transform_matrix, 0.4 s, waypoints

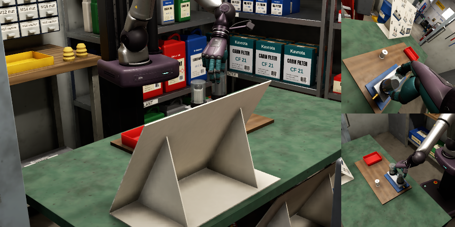R 542 74 139, -1 0 -100, 56 -83 0, 43, tips 15 16 124, 24 75 126, 6 74 125, -10 40 61, -21 40 55. Base. Camera 1927 -962 629, -81 49 -34, 53 85 -3
matrix: 0.826 0.564 -0.005 0.542 0.564 -0.826 0.001 0.074 -0.004 -0.004 -1.000 0.139; gripper: 0.043; thumb: 0.015 0.016 0.124; index: 0.024 0.075 0.126; middle: 0.006 0.074 0.125; ring: -0.010 0.040 0.061; little: -0.021 0.040 0.055
base: 0.000 0.000 0.000

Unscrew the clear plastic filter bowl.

matrix: 0.132 0.991 -0.007 0.541 0.991 -0.132 0.005 0.075 0.004 -0.008 -1.000 0.139; gripper: 0.028; thumb: 0.016 0.039 0.120; index: 0.023 0.064 0.124; middle: 0.006 0.064 0.122; ring: -0.010 0.041 0.058; little: -0.021 0.041 0.052
